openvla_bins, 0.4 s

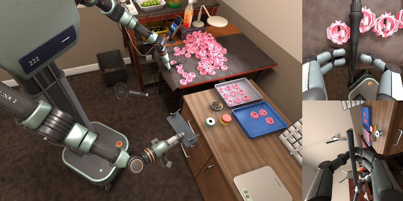R 131 154 769, 83 -40 39, -17 48 86, 6, tips 0 -12 145, 12 11 146, -12 12 147. L 126 -238 1282, 32 52 79, 25 76 -60, 32, tips 0 25 129, 12 -24 131, -12 -23 130. Camera 1605, -1 -62 -79

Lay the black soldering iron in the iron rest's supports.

128 128 128 128 128 128 0 128 128 128 128 128 128 128 128 128 128 127 127 128 128 128 42 128 124 128 128 134 128 128 133 128
